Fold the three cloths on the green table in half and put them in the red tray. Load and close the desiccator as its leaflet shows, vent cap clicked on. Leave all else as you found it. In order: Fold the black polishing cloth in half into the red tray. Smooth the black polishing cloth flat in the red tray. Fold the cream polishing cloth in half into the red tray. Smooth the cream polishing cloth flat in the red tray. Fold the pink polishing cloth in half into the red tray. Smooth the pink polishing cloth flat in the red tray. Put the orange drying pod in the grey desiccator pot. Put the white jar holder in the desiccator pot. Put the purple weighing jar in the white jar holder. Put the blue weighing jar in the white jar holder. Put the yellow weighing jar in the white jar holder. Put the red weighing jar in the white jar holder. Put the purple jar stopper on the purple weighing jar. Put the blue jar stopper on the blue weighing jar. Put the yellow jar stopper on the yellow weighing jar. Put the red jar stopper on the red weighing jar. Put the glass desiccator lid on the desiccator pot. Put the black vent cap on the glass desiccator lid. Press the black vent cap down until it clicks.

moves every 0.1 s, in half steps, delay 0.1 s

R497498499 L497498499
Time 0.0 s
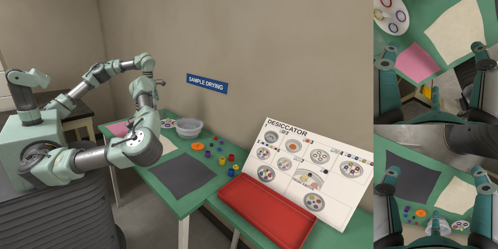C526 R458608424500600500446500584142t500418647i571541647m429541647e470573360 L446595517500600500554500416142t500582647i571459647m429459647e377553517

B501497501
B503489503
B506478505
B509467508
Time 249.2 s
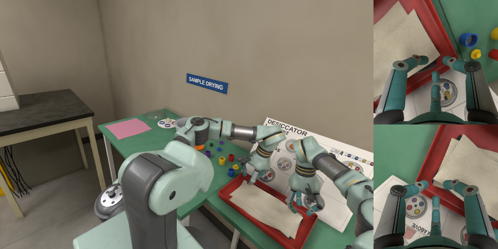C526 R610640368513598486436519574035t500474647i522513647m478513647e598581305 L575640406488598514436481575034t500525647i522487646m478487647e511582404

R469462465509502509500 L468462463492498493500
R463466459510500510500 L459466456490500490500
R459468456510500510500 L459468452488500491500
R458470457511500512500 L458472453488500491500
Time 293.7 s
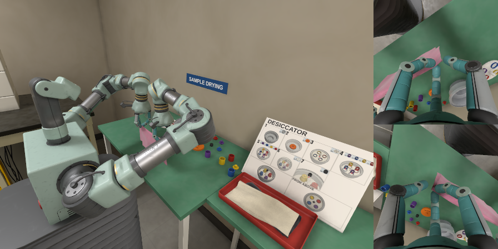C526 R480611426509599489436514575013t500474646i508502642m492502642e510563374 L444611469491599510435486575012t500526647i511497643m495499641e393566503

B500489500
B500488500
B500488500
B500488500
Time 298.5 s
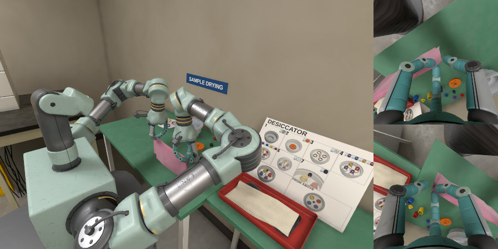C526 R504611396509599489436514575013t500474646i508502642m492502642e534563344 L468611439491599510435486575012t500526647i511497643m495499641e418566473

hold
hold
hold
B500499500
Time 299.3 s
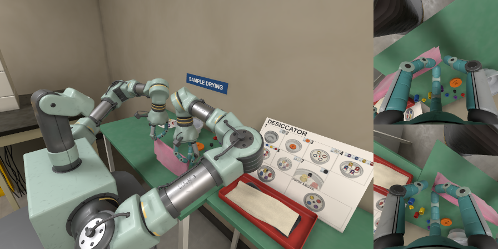C526 R505611395509599489436514575013t500474646i508502642m492502642e535563343 L469611438491599510435486575012t500526647i511497643m495499641e419566472

B500494500
B500494500
B499493500
B499492500
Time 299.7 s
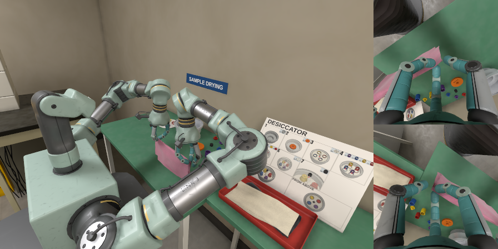C526 R506611394509599489436514575013t500474646i508502642m492502642e537563341 L470611436491599510435486575012t500526647i511497643m495499641e420566470

B500492500
B500492500
B500491500
B500490500
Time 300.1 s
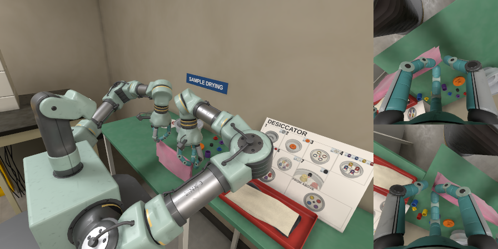C526 R508611391509599489436514575013t500474646i508502642m492502642e539563338 L472611433491599510435486575012t500526647i511497643m495499641e422566468

B500490500
B500489500
B500489500
B500489500
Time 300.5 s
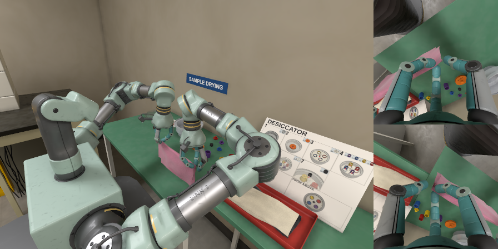C526 R511611388509599489436514575013t500474646i508502642m492502642e541563335 L475611430491599510435486575012t500526647i511497643m495499641e425566465

B499489500
B499488500
B500488500
B500489500
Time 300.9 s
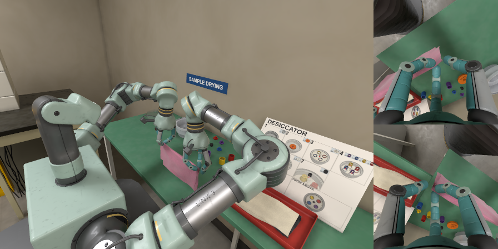C526 R514611384509599489436514575013t500474646i508502642m492502642e544563331 L478611426491599510435486575012t500526647i511497643m495499641e427566461

B500489500
B499488500
B500488500
B500489500
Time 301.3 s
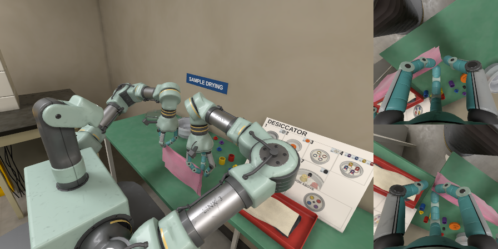C526 R517611380509599489436514575013t500474646i508502642m492502642e547563328 L481611423491599510435486575012t500526647i511497643m495499641e431566457

B500489500
B499489500
B500489500
B500490500
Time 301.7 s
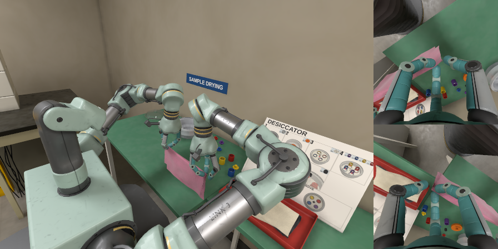C526 R520611377509599489436514575013t500474646i508502642m492502642e550563324 L484611419491599510435486575012t500526647i511497643m495499641e433566454

B500490500
B499491500
B500491500
B500492500
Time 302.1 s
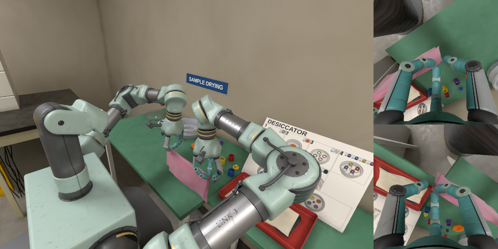C526 R522611374509599489436514575013t500474646i508502642m492502642e553563321 L486611416491599510435486575012t500526647i511497643m495499641e436566451

B500492500
B500493500
B500493500
B500494500
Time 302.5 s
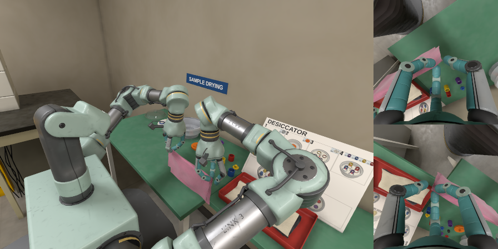C526 R524611371509599489436514575013t500474646i508502642m492502642e555563319 L488611414491599510435486575012t500526647i511497643m495499641e438566448

B500495500
B500496500
B500497500
B500497500
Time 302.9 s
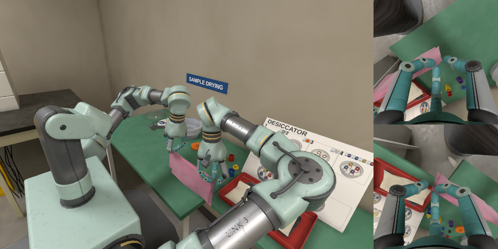C526 R526611370509599489436514575013t500474646i508502642m492502642e556563317 L490611412491599510435486575012t500526647i511497643m495499641e439566446

hold
hold
hold
B500499500
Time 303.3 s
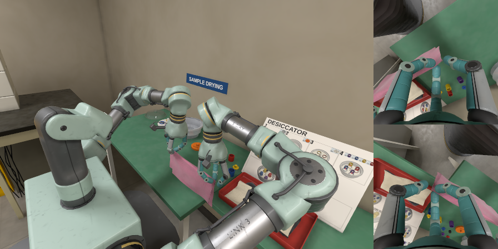C526 R526611369509599489436514575013t500474646i508502642m492502642e557563316 L490611412491599510435486575012t500526647i511497643m495499641e440566446

B499497500
B499496500
B500494500
B500493500
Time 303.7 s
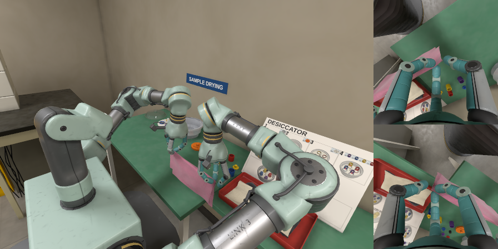C526 R526611368509599489436514575013t500474646i508502642m492502642e557563316 L490611411491599510435486575012t500526647i511497643m495499641e440566445

B500492500
B500491500
B500490500
B500489500
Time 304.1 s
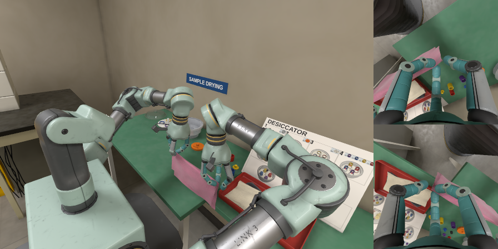C526 R529611366509599489436514575013t500474646i508502642m492502642e559563313 L493611408491599510435486575012t500526647i511497643m495499641e442566443

B500489500
B500489500
B499489500
B499490500
